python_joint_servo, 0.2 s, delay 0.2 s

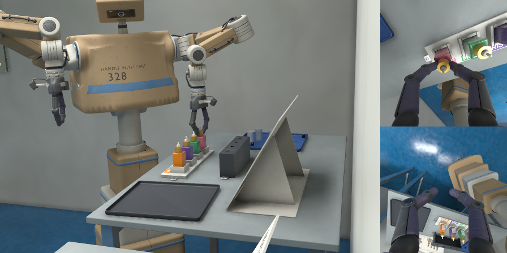R joints 140 54 -123 139 -75 25 14, 269 -326 1071, 0 0 -100, -92 40 0, 23, tips 0 -20 146, 0 20 146. L joints 109 27 -118 139 -65 -4 -48, 252 212 951, 0 0 -100, 42 -91 0, 18, tips 0 17 146, 0 -17 146. Torso joints 557. Base. Camera 1822 -567 1357, -88 41 -21, 43 90 -5
right.servo_j([2.446, 0.942, -2.143, 2.428, -1.313, 0.431, 0.243])
right.gripper.move(0.023)
right.move_thumb(0.000, -0.020, 0.146)
right.move_index(0.000, 0.020, 0.146)
left.servo_j([1.897, 0.467, -2.056, 2.424, -1.141, -0.061, -0.829])
left.gripper.move(0.018)
left.move_thumb(0.000, 0.017, 0.146)
left.move_index(0.000, -0.017, 0.146)
torso.move(0.557)
base.move(0.000, 0.000, 0.000)

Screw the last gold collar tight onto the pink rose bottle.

right.servo_j([2.451, 0.941, -2.141, 2.428, -1.315, 0.437, 0.243])
left.servo_j([1.899, 0.465, -2.055, 2.429, -1.140, -0.063, -1.734])
left.gripper.move(0.004)
left.move_thumb(0.000, 0.002, 0.139)
left.move_index(0.000, 0.004, 0.137)
torso.move(0.555)
